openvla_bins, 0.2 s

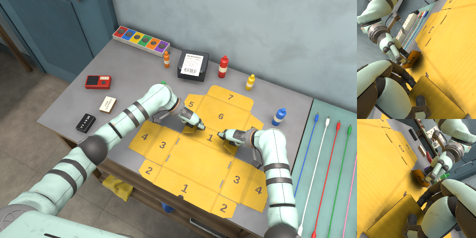R 181 81 962, -9 28 96, -87 -48 5, 8, tips 16 26 89, 14 56 92, 5 37 62. L 66 34 993, 27 44 86, -87 -27 41, 8, tips 15 -26 89, 15 -56 91, 5 -37 62. Base. Camera 903, -1 -51 -86

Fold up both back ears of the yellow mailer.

120 132 141 128 128 128 35 128 127 128 128 128 128 128 128 128 136 139 137 128 128 128 36 128 129 128 128 128 128 128 128 128 128 128 128
